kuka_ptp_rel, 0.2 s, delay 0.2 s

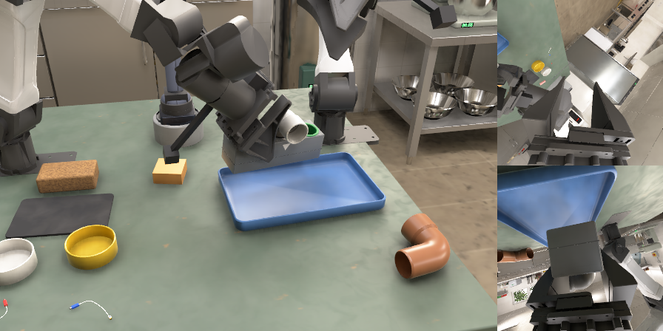R joints 57 20 97 30 53 -33, 232 120 89, -27 70 -66, -96 -25 13, 50. L joints 8 -31 110 46 54 -92, 357 192 302, 57 -68 -46, 55 -11 83, 51. Camera 899 -20 478, -84 15 -53, 18 98 0

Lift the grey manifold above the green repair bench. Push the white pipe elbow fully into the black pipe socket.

R: PTP_REL {A1 0.55, A2 1.32, A3 1.10, A4 -4.97, A5 1.96, A6 1.27}
R: GRIP(39.5)
L: PTP_REL {A1 -0.89, A2 0.34, A3 -0.99, A4 1.59, A5 0.31, A6 -0.14}
L: GRIP(50.7)
